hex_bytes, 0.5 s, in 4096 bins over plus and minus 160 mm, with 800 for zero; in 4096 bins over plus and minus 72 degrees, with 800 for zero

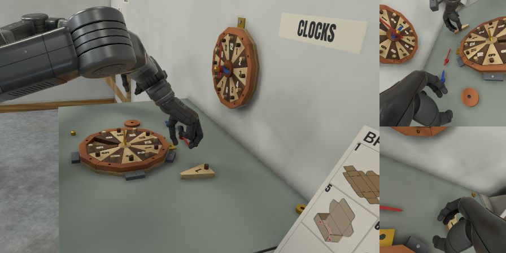R 4 389 798, -1 100 -1, 99 1 -13, 30, tips 16 24 124, 24 69 125, 6 69 125, -10 41 65, -22 39 59. L -196 333 1106, 0 100 0, -88 0 48, 33, tips 15 -23 124, 23 -71 125, 7 -71 125, -9 -41 66, -22 -40 59. Base. Camera 455, 2 39 92, 100 -5 0

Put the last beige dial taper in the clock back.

616B327FF80080C999AFB8008008008008008008008008008007F2807800800800800800800800800800A89800800800800800800800800800800800800800800800800800800
